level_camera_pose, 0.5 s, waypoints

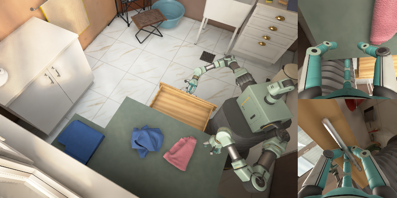R 370 1465 885, -44 34 -83, 84 47 -25, 0, tips 0 -7 147, 5 1 146, -4 2 146. L 440 1276 346, -1 100 0, -100 -1 6, 59, tips 0 37 147, 32 -18 147, -32 -19 146. Base. Camera 2183, 0 87 49, 100 0 0
R592866471456534417584547475000t500500500i500500500m500500500 L610819337499600500400499506059t500500500i500500500m500500500 B500500500

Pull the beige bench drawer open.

R593867471456534417585547475060t500469500i528517500m472517501 Lm501501500
